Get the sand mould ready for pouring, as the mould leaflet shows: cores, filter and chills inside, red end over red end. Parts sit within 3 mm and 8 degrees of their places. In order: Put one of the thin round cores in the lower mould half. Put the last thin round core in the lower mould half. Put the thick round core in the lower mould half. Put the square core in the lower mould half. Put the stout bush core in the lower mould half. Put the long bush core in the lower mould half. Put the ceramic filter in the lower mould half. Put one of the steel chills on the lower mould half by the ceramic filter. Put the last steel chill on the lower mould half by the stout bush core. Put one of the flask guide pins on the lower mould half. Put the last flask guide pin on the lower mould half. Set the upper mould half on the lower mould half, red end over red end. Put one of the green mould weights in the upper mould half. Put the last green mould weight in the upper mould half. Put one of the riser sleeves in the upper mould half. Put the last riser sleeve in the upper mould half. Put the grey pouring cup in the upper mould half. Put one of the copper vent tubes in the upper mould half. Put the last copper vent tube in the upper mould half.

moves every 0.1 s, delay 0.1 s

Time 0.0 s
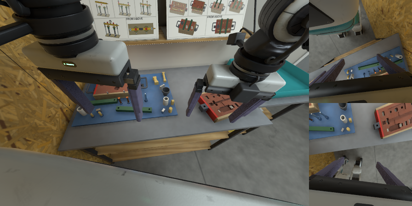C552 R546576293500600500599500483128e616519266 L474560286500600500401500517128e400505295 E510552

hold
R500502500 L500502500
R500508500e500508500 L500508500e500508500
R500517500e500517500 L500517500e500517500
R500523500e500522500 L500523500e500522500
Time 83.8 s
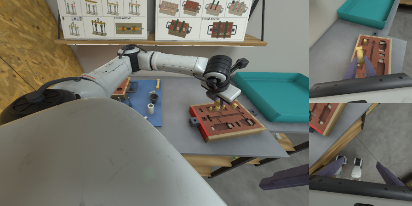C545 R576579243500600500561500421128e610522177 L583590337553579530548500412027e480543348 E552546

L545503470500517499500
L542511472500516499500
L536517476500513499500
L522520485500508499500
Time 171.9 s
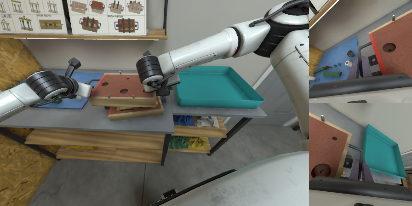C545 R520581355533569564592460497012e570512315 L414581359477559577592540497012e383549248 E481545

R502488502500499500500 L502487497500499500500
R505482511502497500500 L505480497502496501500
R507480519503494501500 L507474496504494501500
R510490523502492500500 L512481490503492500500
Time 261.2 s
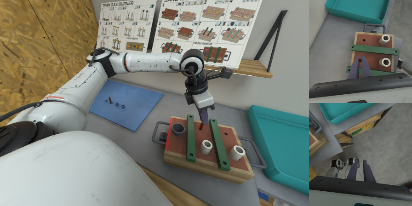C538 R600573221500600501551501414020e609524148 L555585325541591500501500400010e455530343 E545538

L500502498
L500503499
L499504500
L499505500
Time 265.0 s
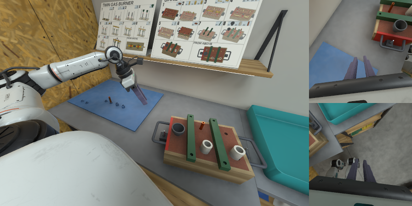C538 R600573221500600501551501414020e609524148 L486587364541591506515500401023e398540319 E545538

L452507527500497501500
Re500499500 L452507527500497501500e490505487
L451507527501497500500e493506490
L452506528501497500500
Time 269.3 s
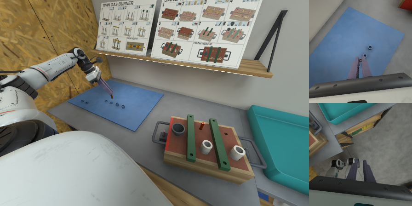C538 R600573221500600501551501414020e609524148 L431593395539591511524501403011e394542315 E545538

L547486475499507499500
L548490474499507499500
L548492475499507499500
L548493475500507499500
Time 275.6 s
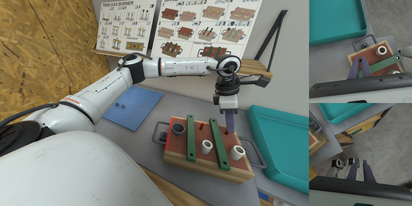C538 R600573221500600501551501414020e609524148 L580588316536591480451500413011e482533339 E545538

L500505500
L500504500
hold
L500503500
hold
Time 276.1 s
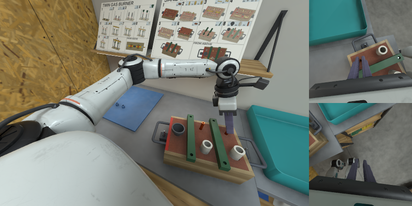C538 R600573221500600501551501414020e609524148 L580590316536591480451500413011e481534339 E545538

hold
L500500500
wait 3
L500500500500500500510
L500500500500500500509
hold
hold
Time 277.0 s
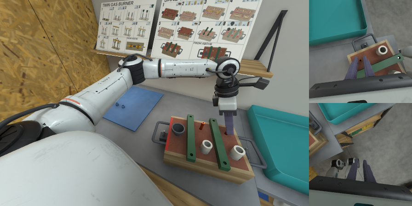C538 R600573221500600501551501414020e609524148 L580590316536591480451500413021e481534339 E545538

L500499500
L501493501
L501485502
L498474501
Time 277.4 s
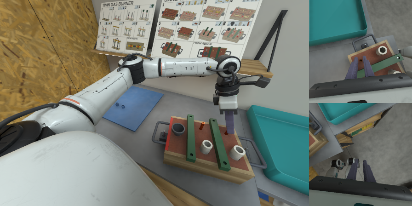C538 R600573221500600501551501414020e609524148 L580588317536591480451500413020e482534339 E545538

L494466500
L481463502
L468465503
L458474504
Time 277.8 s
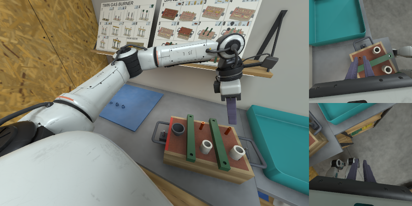C538 R600573221500600501551501414020e608524148 L574573317536591480451500413020e479528339 E545538

L453484505
L451490505
L453492504
L464495503
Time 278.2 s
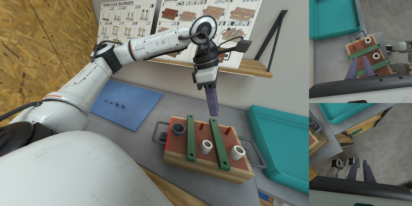C538 R600573221500600501551501414020e609524148 L554566319536591480451501413020e461526342 E545538

L476498502
L488500501
L497500500
hold
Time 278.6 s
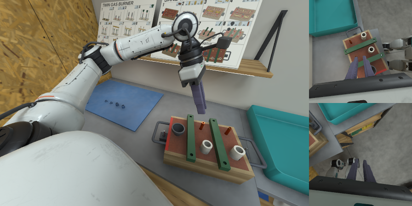C538 R600573221500600501551501414020e609524148 L545565320536591480451500413020e450527343 E545538

hold
hold
hold
hold
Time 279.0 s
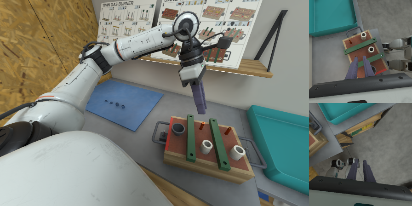C538 R600573221500600501551501414020e609524148 L545565320536591480451500413020e451527343 E545538

hold
hold
hold
hold
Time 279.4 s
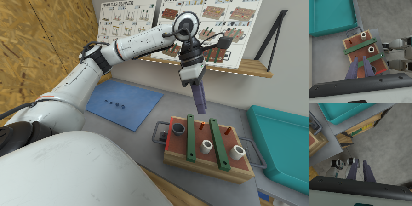C538 R600573221500600501551501414020e609524148 L545565320536591480451500413020e451527343 E545538

done
